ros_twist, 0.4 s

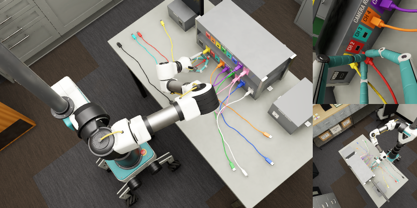R 662 -11 55, 83 -3 -56, -56 1 -83, 4, tips 0 -3 196, 11 1 198, -11 4 199. Base. Camera 144 -611 1428, 11 38 -92, 79 -60 -15

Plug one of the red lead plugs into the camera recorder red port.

twist: {linear: {x: 0.002, y: 0.005, z: -0.001}, angular: {x: 0.00, y: 0.00, z: 0.00}}
gripper: {position: 0.019}
thumb: {thumb_x: 0.000, thumb_y: 0.000, thumb_z: 0.000}
index: {index_x: 0.000, index_y: 0.000, index_z: 0.000}
middle: {middle_x: 0.000, middle_y: 0.000, middle_z: 0.000}
cmd_vel: {linear: {x: 0.000, y: 0.000}, angular: {z: 0.000}}
